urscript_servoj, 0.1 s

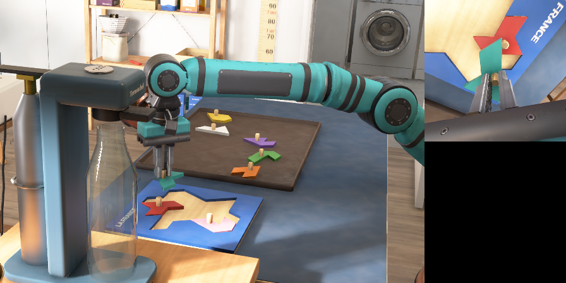R joints -26 45 41 0 94 77, 965 430 82, 0 -1 -100, 78 63 0, 12. Camera 612 1732 633, 17 -93 -33, -98 -20 4
servoj([-0.4459, 0.7888, 0.7077, -0.0076, 1.6388, 1.3408])
rq_move(227)

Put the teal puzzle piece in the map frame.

servoj([-0.5099, 0.8317, 0.6309, -0.0076, 1.6764, 1.7310])
rq_move(255)
